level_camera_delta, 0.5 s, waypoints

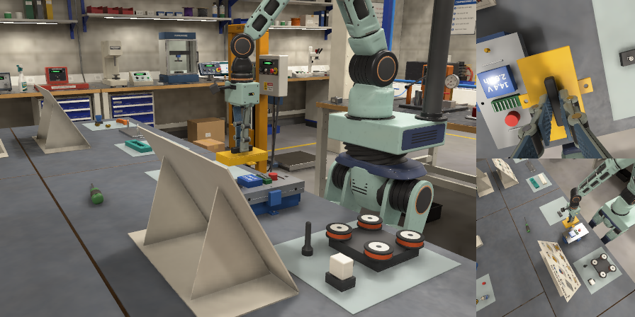R 10 282 1225, 0 100 1, -54 -1 84, 13. Base. Camera 442, 0 26 97, 100 0 0

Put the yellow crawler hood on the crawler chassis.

R549513418500500500487 B500500500
